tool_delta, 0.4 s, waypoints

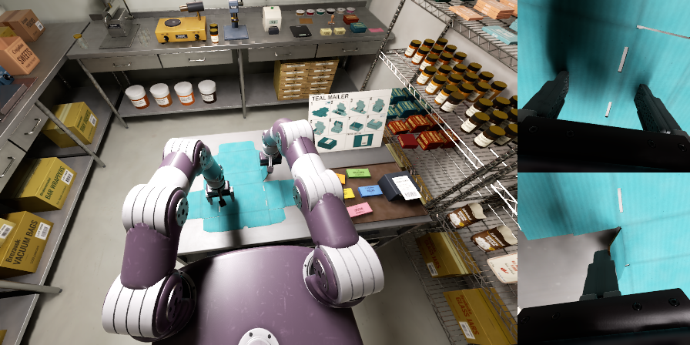R 51 828 573, 0 100 0, -99 0 -14, 0. L -172 876 440, 0 100 0, -99 0 -16, 90. Base. Head -8 56. Camera 891, 0 83 56, 100 0 0

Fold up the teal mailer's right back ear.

R499548514500500500500 L501500513499500500501 B500500500
